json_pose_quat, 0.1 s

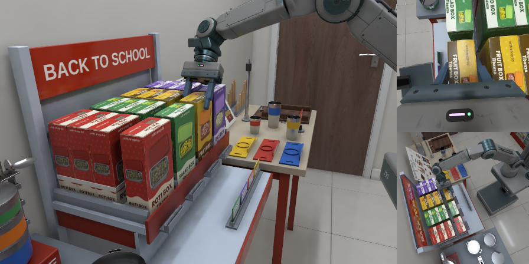R 695 -7 249, 6 56 -82, 99 -11 0, 54. Base. Camera 451 785 478, 27 -90 -35, -96 -28 -2
{"arm": {"position": [0.695, -0.007, 0.249], "rotation": [0.198, -0.710, -0.638, -0.221], "gripper": 0.054}, "base": [0.000, 0.000, 0.000]}

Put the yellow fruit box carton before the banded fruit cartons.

{"arm": {"position": [0.695, -0.007, 0.250], "gripper": 0.065}}
